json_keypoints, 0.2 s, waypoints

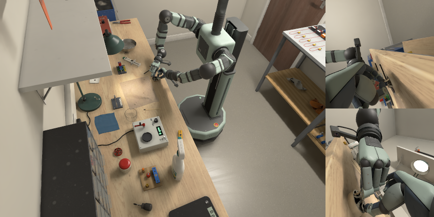R 516 22 48, 52 48 -70, 38 60 70, 40, tips 13 3 104, 13 76 106, 5 37 63, -8 34 56. L 484 22 29, 76 -31 -58, 34 94 -5, 0, tips 15 -32 90, 16 -44 92, 5 -37 55, -9 -35 48. Base. Camera 832 1123 1115, -21 -58 -79, -95 32 2
{"right": {"points": [453.1, -36.3, 131.9, 504.4, 3.7, 26.7, 527.2, 40.1, 68.8], "thumb": [12.8, 3.4, 104.3], "index": [12.6, 75.7, 105.6], "middle": [5.1, 36.6, 62.6], "ring": [-8.4, 33.8, 55.6]}, "left": {"points": [393.4, 58.3, 98.1, 487.8, 31.0, 28.4, 481.0, 12.3, 29.4], "thumb": [14.7, -32.0, 90.4], "index": [16.2, -43.8, 92.1], "middle": [5.4, -37.1, 54.7], "ring": [-8.8, -35.5, 48.3]}, "base": [0.0, 0.0, 0.000]}

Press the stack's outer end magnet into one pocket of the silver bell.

{"right": {"points": [453.2, -36.1, 130.8, 504.5, 3.8, 25.6, 527.3, 40.2, 67.7], "thumb": [12.9, 2.7, 104.5], "index": [12.1, 75.6, 104.9], "middle": [5.2, 36.6, 63.3], "ring": [-8.3, 33.8, 55.8]}, "left": {"points": [386.4, 62.9, 92.0, 484.7, 33.8, 28.7, 477.6, 14.6, 29.9], "thumb": [15.0, -35.8, 88.7], "index": [16.8, -39.9, 89.9], "middle": [5.4, -37.1, 54.6], "ring": [-8.8, -35.5, 48.2]}, "base": [0.1, 0.3, 0.000]}
